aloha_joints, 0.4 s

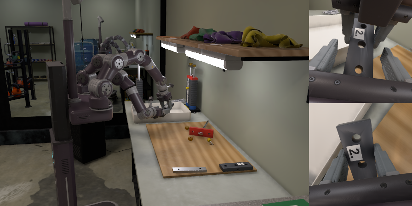R joints -20 36 33 67 12 22 160, 575 16 134, 33 20 -92, 50 -87 -1, 50. L joints -47 47 66 37 82 -78 149, 535 -5 127, 86 50 -11, 50 -87 -1, 84. Torso joints 783. Base. Camera -273 -1617 662, 40 88 -26, 91 -42 0
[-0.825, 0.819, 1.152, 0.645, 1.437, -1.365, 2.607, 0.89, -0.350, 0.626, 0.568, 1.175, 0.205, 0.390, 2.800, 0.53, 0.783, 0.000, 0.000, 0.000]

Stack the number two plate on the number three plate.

[-0.803, 0.809, 1.157, 0.646, 1.409, -1.338, 2.618, 0.42, -0.350, 0.618, 0.567, 1.180, 0.201, 0.394, 2.804, 0.42, 0.783, 0.000, 0.000, 0.000]
